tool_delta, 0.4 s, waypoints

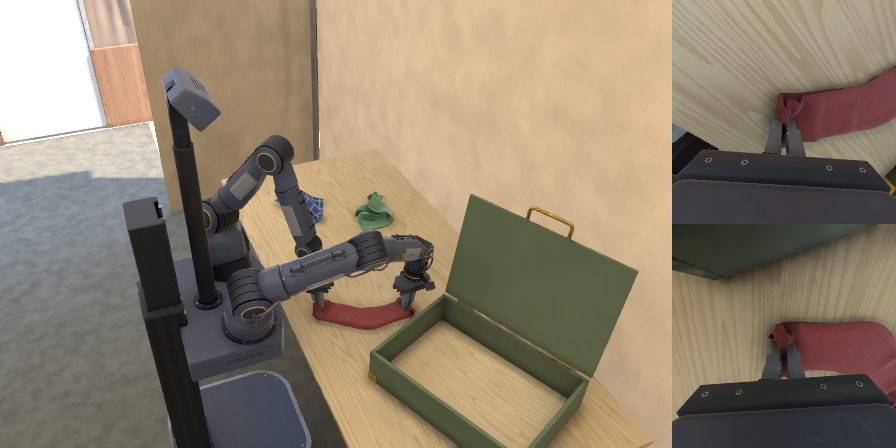R 229 1372 1436, -12 99 -7, -84 -14 -52, 8. L -56 1359 1431, 13 99 -6, 88 -14 -45, 6. Base. Camera 1387, 0 59 81, 100 0 0

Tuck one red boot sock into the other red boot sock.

R500500502500500500497 L500547456502502488502 B500500500
